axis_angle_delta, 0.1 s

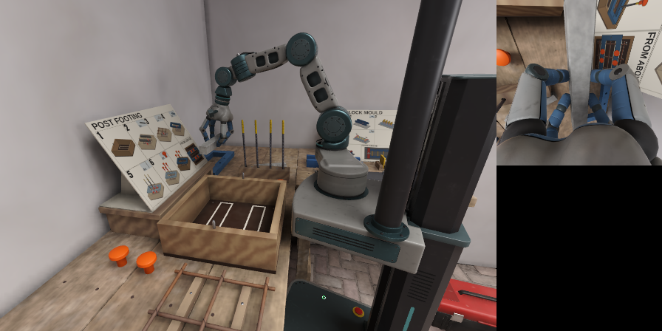R 586 -72 216, 25 6 -97, 83 -53 19, 48, tips 0 -34 156, 33 0 157, 0 33 157, -34 0 157. Base. Camera 3 673 470, 46 -81 -37, -87 -48 -3

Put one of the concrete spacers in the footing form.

position: -2.5 5.1 0.5; rotation: 0.15 0.29 0.94 0.3; gripper: 3.3; thumb: 0.0 2.2 -1.0; index: -3.5 0.0 -1.8; middle: 0.0 -3.4 -1.8; ring: 3.5 0.0 -1.8
base: 0.0 0.0 0.0
